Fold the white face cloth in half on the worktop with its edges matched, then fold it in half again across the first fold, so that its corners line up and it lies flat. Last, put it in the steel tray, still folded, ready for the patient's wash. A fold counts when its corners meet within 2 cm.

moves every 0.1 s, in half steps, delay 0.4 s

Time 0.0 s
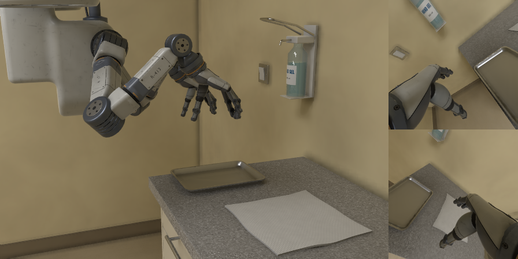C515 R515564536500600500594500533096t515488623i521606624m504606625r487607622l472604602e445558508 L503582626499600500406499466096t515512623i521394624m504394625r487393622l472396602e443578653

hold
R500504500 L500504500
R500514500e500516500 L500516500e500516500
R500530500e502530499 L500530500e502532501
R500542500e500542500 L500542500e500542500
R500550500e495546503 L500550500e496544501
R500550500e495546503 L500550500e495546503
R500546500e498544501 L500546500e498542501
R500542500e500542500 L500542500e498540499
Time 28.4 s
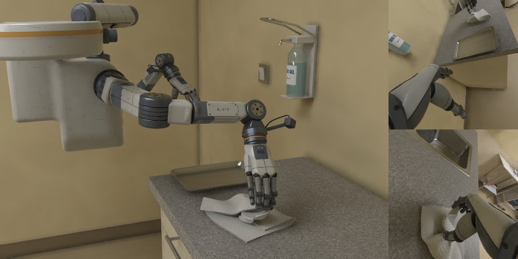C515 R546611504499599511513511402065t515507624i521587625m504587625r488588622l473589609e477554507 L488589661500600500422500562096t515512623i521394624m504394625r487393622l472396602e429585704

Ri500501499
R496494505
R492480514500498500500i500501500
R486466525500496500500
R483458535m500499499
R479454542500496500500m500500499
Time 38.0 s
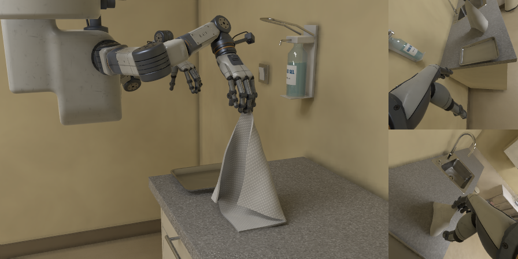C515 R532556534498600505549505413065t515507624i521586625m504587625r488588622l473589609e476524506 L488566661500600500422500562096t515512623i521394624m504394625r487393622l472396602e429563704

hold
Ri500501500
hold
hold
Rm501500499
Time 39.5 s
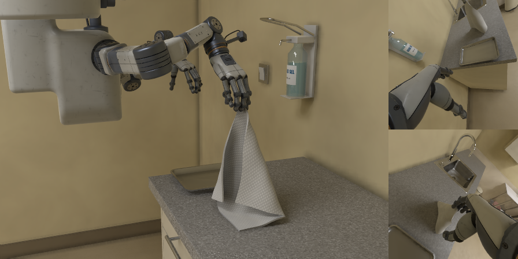C515 R529556544505600508550505413065t515507624i521587625m504587625r488588622l473589609e477523507 L488566661500600500422500562096t515512623i521394624m504394625r487393622l472396602e429562704

R512438545514526488500e521434540
R516436543512526487500i500500499e516436543
R519438541512526487500e513440546
R523438542512526487500e514446550
R525446541509528490500e514448557
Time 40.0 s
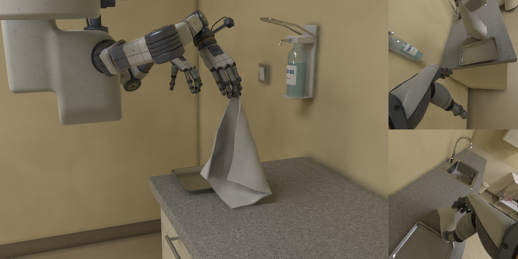C515 R527548562523596518541507409065t515507624i521587626m504587625r488588622l473589609e484512514 L488566661500600500422500562096t515512623i521394624m504394625r487393622l472396602e429563704

R527456542507532492500i499501500e511448562
R529462542507532490500e504446564
R526466537507530492500m500500501e498452562
R522472530506524493500e495460553
R516480522506518493500i500501500e494470540
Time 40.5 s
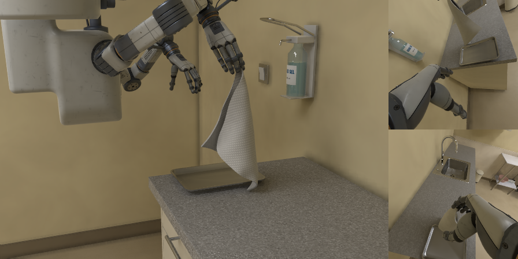C515 R534530575539590519515514402065t515507624i521586625m504587625r488588622l473589609e489493531 L488566661500600500422500562096t515512623i521394624m504394625r487393622l472396602e429563704

R507490511503510497500
Ri500501500m501499500
Rm501498499
hold
hold
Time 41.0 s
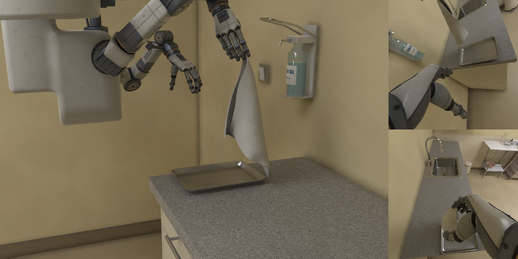C515 R540522583549586514493520402065t515507624i521587625m504588626r488588622l473589609e488484544 L488566661500600500422500562096t515512623i521394624m504394625r487393622l472396602e429563704

hold
hold
hold
Rm500499500
hold
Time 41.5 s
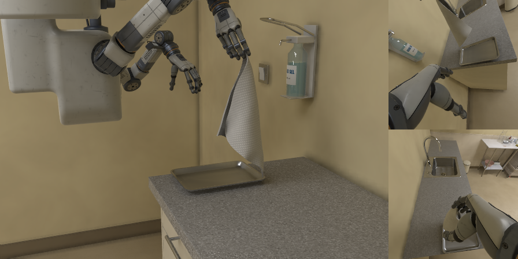C515 R540522583549586514492520402065t515507624i521587625m504587625r488588622l473589609e488484544 L488566661500600500422500562096t515512623i521394624m504394625r487393622l472396602e429563704

hold
hold
hold
hold
hold
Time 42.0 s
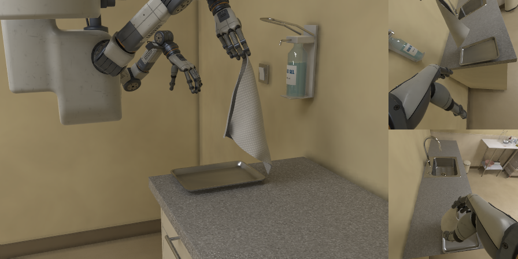C515 R540522583549586514493520402065t515507624i521587625m504587625r488588622l473589609e488484544 L488566661500600500422500562096t515512623i521394624m504394625r487393622l472396602e429563704

hold
Rm501499500
hold
hold
hold
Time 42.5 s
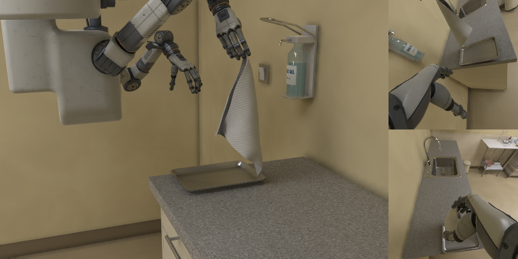C515 R540522583549586514493520402065t515507624i521587625m504587625r488588622l473589609e488484544 L488566661500600500422500562096t515512623i521394624m504394625r487393622l472396602e429563704

hold
hold
hold
hold
hold
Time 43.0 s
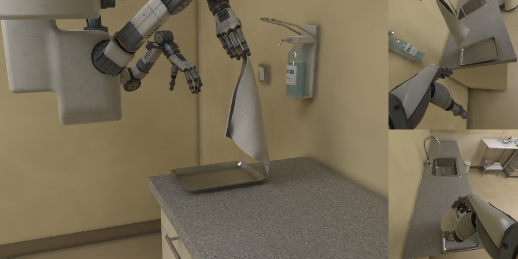C515 R540522583549586514493520402065t515507624i521587625m504587625r488588622l473589609e488484544 L488566661500600500422500562096t515512623i521394624m504394625r487393622l472396602e429563704

hold
hold
hold
hold
hold
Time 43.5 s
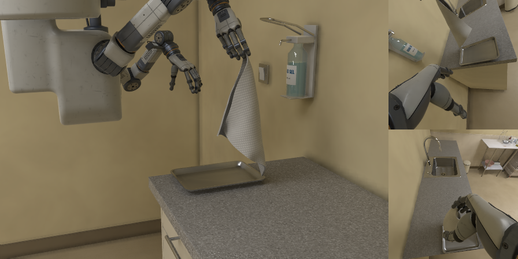C515 R540522583549586514493520402065t515507624i521587625m504587625r488588622l473589609e488484544 L488566661500600500422500562096t515512623i521394624m504394625r487393622l472396602e429563704

hold
hold
hold
hold
hold
